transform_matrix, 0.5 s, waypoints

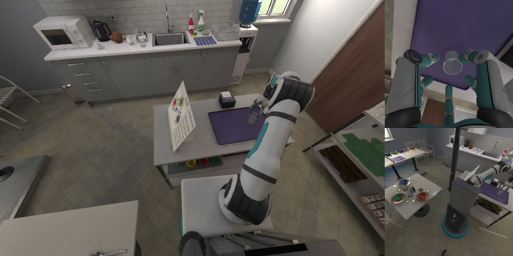R 623 -360 251, 0 0 -100, 91 -41 -1, 73, tips 0 -45 146, 43 -14 146, 26 36 146, -26 36 146, -43 -14 146. Base. Head -5 54. Camera 16 178 947, 58 -5 -81, -9 -100 0
matrix: 0.408 0.913 -0.005 0.623 0.913 -0.408 0.003 -0.360 0.001 -0.006 -1.000 0.251; gripper: 0.073; thumb: 0.000 -0.045 0.146; index: 0.043 -0.014 0.146; middle: 0.026 0.036 0.146; ring: -0.026 0.036 0.146; little: -0.043 -0.014 0.146
base: 0.000 0.000 0.000
head: -0.087 0.943

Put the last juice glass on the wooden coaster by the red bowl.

matrix: 0.404 0.915 0.003 0.637 0.915 -0.404 0.002 -0.369 0.003 0.002 -1.000 0.252; gripper: 0.076; thumb: 0.000 -0.046 0.147; index: 0.045 -0.014 0.146; middle: 0.027 0.037 0.147; ring: -0.027 0.037 0.146; little: -0.044 -0.015 0.146
